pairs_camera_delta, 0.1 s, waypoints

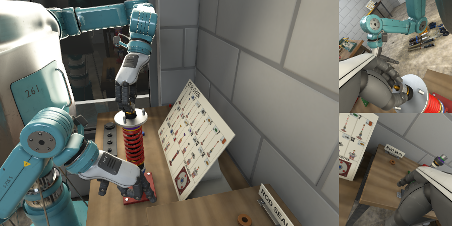R -94 183 492, 2 78 62, 99 8 -14, 72, tips 15 -12 123, 16 105 124, 6 44 74. L -109 -22 608, 0 86 52, 24 -50 83, 19, tips 17 -30 124, 23 -64 125, 5 -63 125. Base. Camera 1329, 0 -86 -51

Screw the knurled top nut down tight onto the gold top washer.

R: position x=+0 y=+0 z=+0 grip=-1 thumb thumb_x=+0 thumb_y=+0 thumb_z=+0 index index_x=+0 index_y=+0 index_z=+0 middle middle_x=+0 middle_y=+0 middle_z=+0 | L: position x=-1 y=-1 z=+0 rotation rx=+0.1 ry=+43.0 rz=+25.9 grip=-14 thumb thumb_x=+0 thumb_y=-21 thumb_z=-7 index index_x=-1 index_y=+10 index_z=-3 middle middle_x=+0 middle_y=+10 middle_z=-4 | base forward=+0 left=+0 turn_left=+0.0
